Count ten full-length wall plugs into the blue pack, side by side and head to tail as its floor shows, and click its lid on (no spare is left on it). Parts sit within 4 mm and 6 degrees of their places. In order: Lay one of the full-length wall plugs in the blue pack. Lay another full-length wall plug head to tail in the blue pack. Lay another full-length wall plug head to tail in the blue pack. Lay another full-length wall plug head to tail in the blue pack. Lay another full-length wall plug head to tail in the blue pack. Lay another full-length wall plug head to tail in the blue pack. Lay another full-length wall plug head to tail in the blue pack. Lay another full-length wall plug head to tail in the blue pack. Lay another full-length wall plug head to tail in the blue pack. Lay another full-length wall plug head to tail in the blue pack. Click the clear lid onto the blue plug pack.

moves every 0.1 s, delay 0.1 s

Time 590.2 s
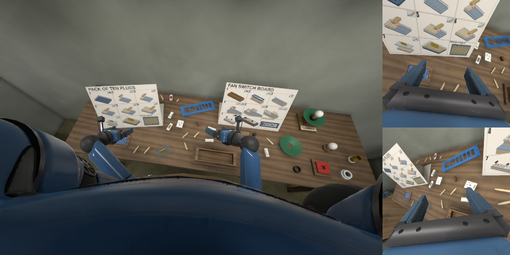C564 R534680335453565560588540525094e556648220 L407689339514574565599491488094e456650246

hold
R500502500 L500502500
R500509500e500509500 L500509500e500509500
R500517500e500518500 L500517500e500518500
R500523500e500522500 L500523500e500522500
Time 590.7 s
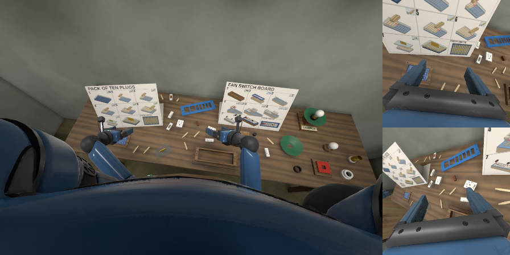C564 R534680335453565560588540525094e556647220 L407689339514574565599491488094e456649246

R500525500e500521500 L500526500e500521500
R500524500e500521500 L500524500e500521500
R500520500e500521500 L500520500e500521500
R500520500e500521500 L500519500e500521500
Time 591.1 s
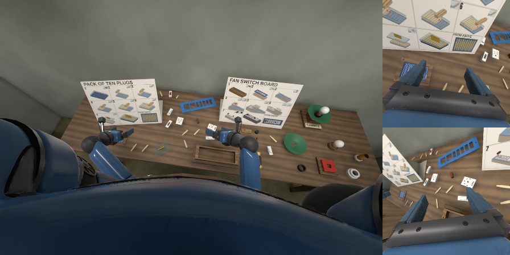C564 R534682335453565560588540525094e556647220 L407691339514574565599491488094e456649246

R500517500e500521500 L500517500e500520500
R500510500e500518500 L500510500e500517500
L500503500
hold
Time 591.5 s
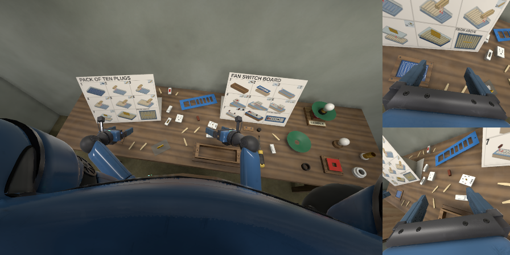C564 R534679335453565560588540525094e556648220 L407688339514574565599491488094e456650246

hold
hold
hold
R509502499503494495460 L509501500499505501460
R518504499507488489460 L518503500498510502460
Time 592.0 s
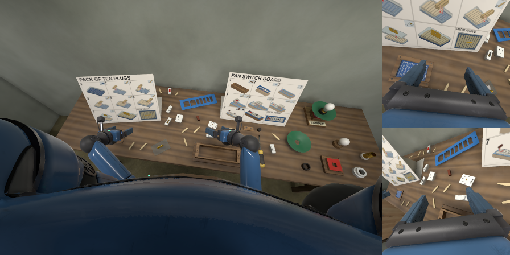C564 R534680335453565560588540525094e556648220 L407689339514574565599491488094e456650246

R526504499511484484460 L526503500498514502460
R531505499513480480500 L531503501498517503460
R533506499513478479460 L532503501498518504460
R534506499513478479460 L532503500498518504464
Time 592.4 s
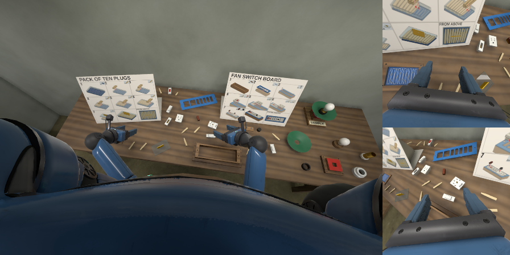C564 R545681334454567559585514551073e553649222 L417690340524577559595495469058e456650245

R534506499513478479464 L532503500498518503500
R533506498513477479500 L532503500498518503500
R533506498513477479500 L532503500498516503500
R533506499513477480500 L532502501499513503500
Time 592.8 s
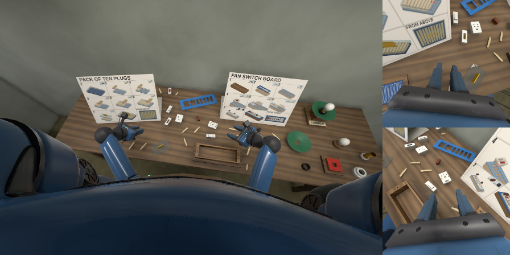C564 R560684333456569557562477575040e552649228 L432692340534581548583498444022e455650244

R533506499513477480500 L531502501
R534506498513476479500 L531502501500502500500
R534506498512476479500 L531502501
R533506498512476480500 L530502501
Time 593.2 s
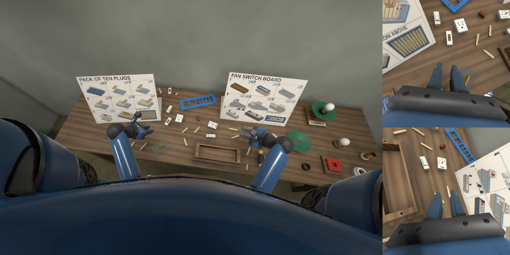C564 R575687333457571556521448583022e554650235 L446693340537582543575500434022e455650241

R533506499512476480500 L530503502
R533506499512476480500 L531503502
R533506499512476480500 L531503501
R534506499512476481500 L530502501
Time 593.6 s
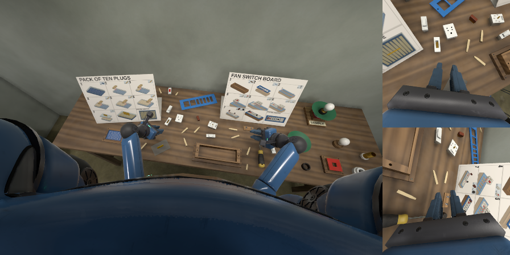C564 R588689332458573554480435573022e559651242 L458694341538582543575500434022e453649237

R533507498511475481500 L530503502
R533507498511475481500 L530503502
R533506499511475481500 L530503502
R533506499511475481500 L530503502
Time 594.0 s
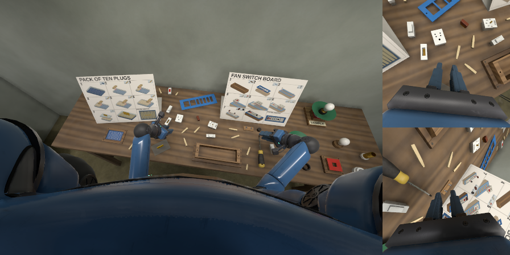C564 R604692332460576552433437540022e567650249 L473695342538582543575500434022e450649237

R533507498511475481500 L531504501
R533507498511474481500 L531504501
R533507499511474482500 L530504502
R533508499511474482500 L530504502
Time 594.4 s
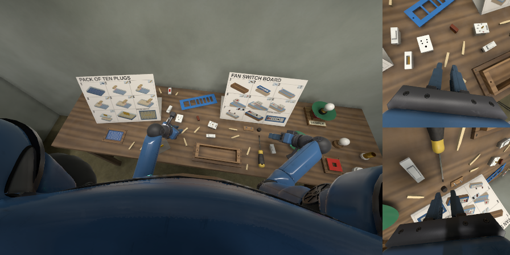C564 R617695331462578550412453505022e577647254 L485697342537582543575500434022e448650239

R533508498510474482500 L530505501
R532508498510475482500 L529506501
R527508499509478485500 L524506501
R521507499507482488500 L519505501
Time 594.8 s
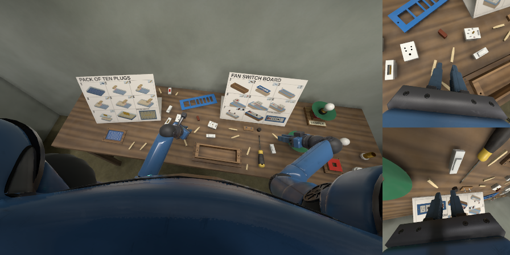C564 R634699330464580548410484458022e588643260 L500700343538582543575500434022e447650244

R514504499504488492500 L512504500
R508502499502493495500 L507503501
hold
R500500500
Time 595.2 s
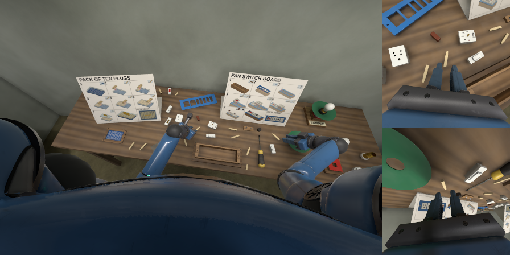C564 R640701330464581547419498441022e594640262 L506701343538582543575500434022e448650247

hold
hold
L504507503
L507515508501500500500
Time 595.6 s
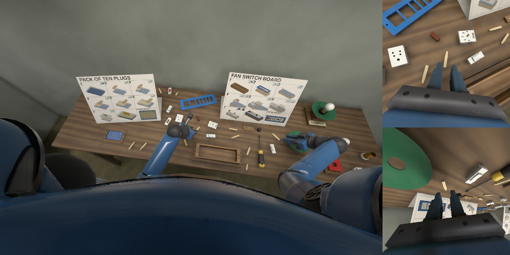C564 R641702330465581547420500440022e594640262 L506702344538582543575500434022e448650247

L508518510
R500500500 L508518510
L507516508
L505512507
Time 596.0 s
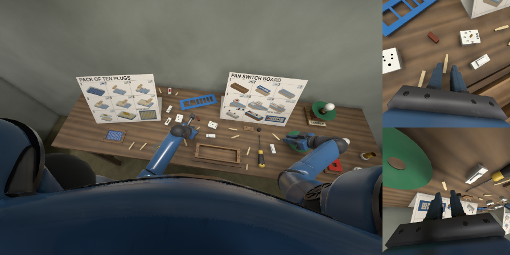C564 R641702330465581547420500440022e594640262 L510709347538582544575500434022e450651252

L503507504
L502503502
hold
hold
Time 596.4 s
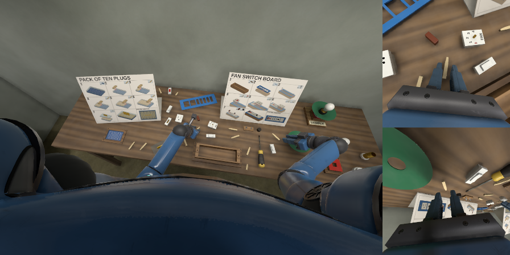C564 R641702330465581547420500440022e594640262 L512713350538582544575500434022e452650255

L499500499500501500485
hold
hold
hold
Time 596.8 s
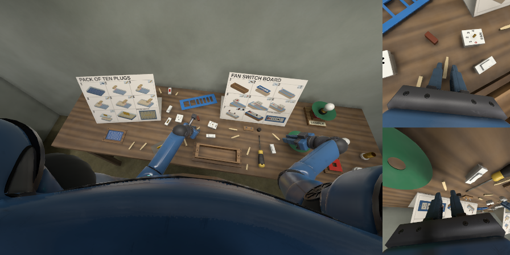C564 R641702330465581547420500440022e594640262 L511713350538582543575500434022e452650255

hold
hold
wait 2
L494488500500499500500
L486476499500497500500
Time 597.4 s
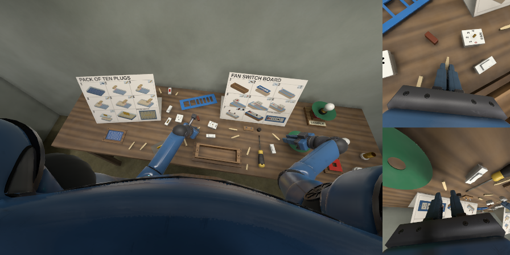C564 R641702330465581547420500440022e594640262 L511713349538582543575500434008e452650255

L472475497500496500500
L458479496500495500500
L450484496500494500500
L448488496500494501500
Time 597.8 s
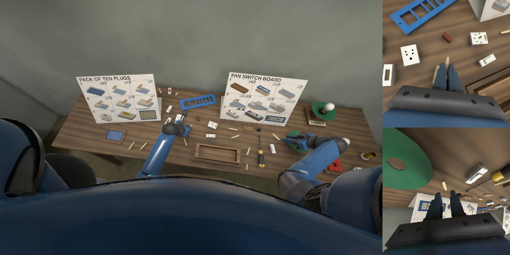C564 R641702330465581547420499440022e594640262 L497702348535582546579500439008e449650248

L447492496500494501500
L447494495500494500500
L447495495500494500500
L447496495500493501500
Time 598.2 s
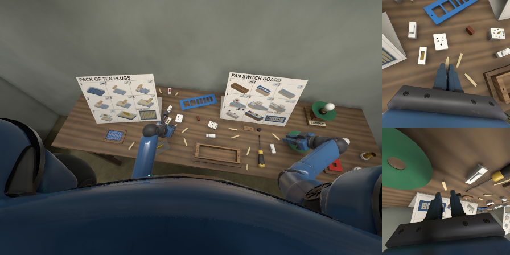C564 R641702330465581547420500440022e594640262 L473699346531582549584500446008e449650239

L447497496500493501500
L446497496500494500500
L446498495500494500500
L446499495499494501500
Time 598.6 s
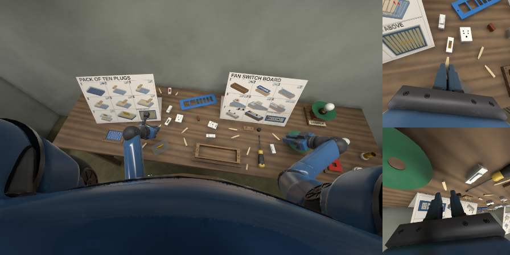C564 R641702330465581547420500440022e594640262 L450697344526581552589500455008e454649236

L446499496499494501500
L445499496500494501500
L445500496500493501500
L446501496500493500500
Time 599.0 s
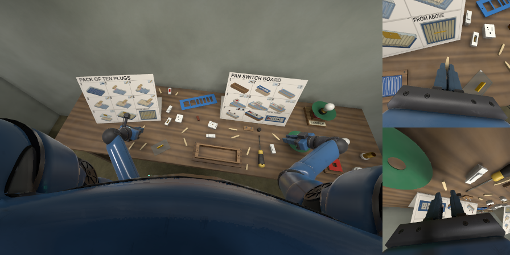C564 R641702330465581547420500440022e594640262 L429696342522582553592500462008e456650242

L446502495500494500500
L445503495499494501500
L445503496499494501500
L446504496500494500500
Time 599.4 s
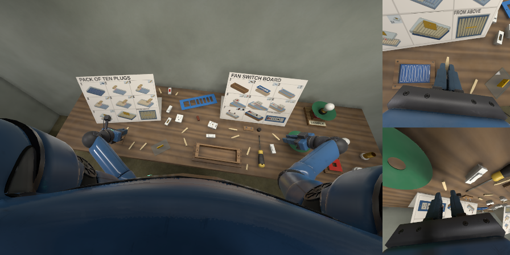C564 R641702330465581547420500440022e594640262 L405697340517582555596500471008e452651251

L447506495500493500500
L448508495499493501500
L456509496499495501500
L466509496500496501500
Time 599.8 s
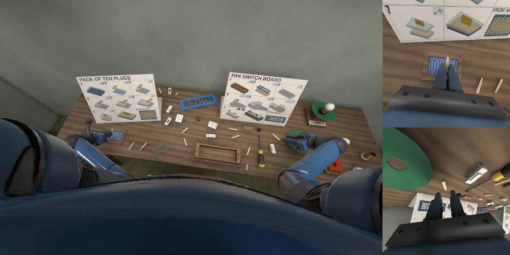C564 R641702330465581547420500440022e594640262 L380700338511582556598500481008e441650259

L478507498500497501500
L487504499500498500500
hold
hold
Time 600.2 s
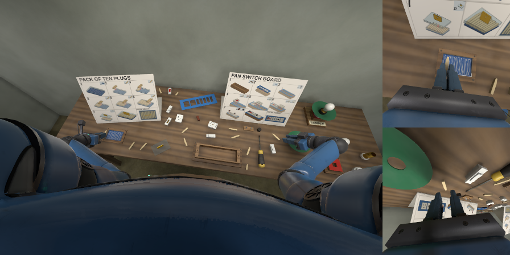C564 R641702330465581547420500440022e594640262 L371703337509582557599500484008e434648262

L500500500
hold
L500500501499500500500
L500505505493500501500
L499510509487499502500
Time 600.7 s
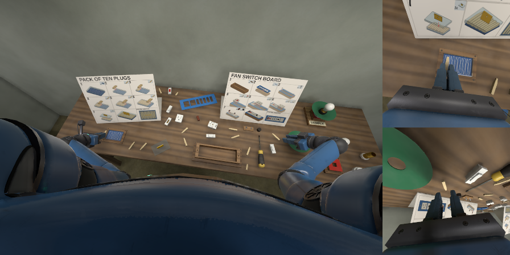C564 R641702330465581547420500440022e594640262 L371703337509582556599500485008e433648262

L500511509486499502500
L500511507488500502500
L501511504
L501509502498500501500
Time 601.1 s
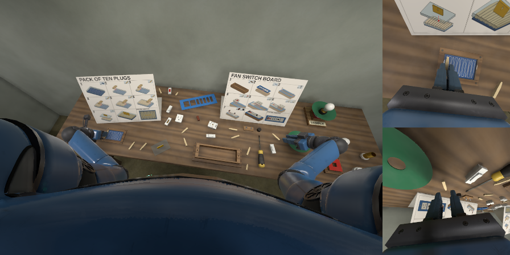C564 R641702330465581547420500440022e594640262 L371708340506592540599500485008e430647268

L500506502
L499503503
L499502502
L500502501
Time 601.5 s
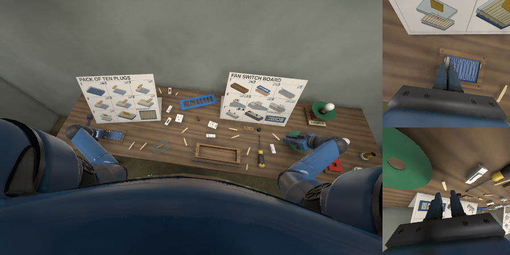C564 R641702330465581547420500440022e594640262 L371711342505592538599500485008e429646270

L500502500
L500501500500500500506
hold
hold
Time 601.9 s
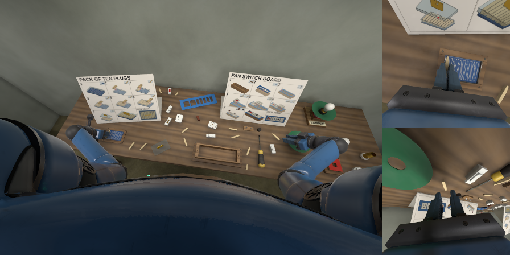C564 R641702330465581547420500440022e594640262 L371712342505592538599500485008e429646270

hold
L500500500
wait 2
R501488499 L502487500500504501500
R503475498501500500500 L505473501500510502508
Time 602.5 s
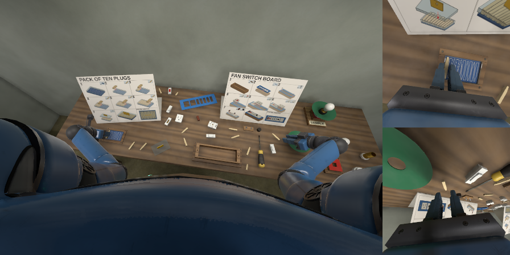C564 R641702330465581547420500440022e594640262 L371712342505592538599500485014e429646270

R504464496 L512464501500519505500
R505459495 L520460502499527507500
R505462496500499500500 L526460503499531507500
R504470497 L530462504500532506500
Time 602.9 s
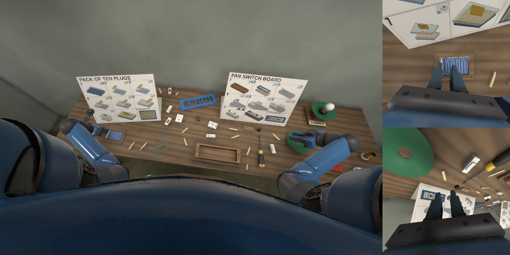C564 R642687328465581547420500440022e594641261 L376697343508593536591507459022e431647269

R502480498 L535466504501532505500
R502488499 L539471504501532505500
R501494499 L543477504501532505500
L546482503502532505500
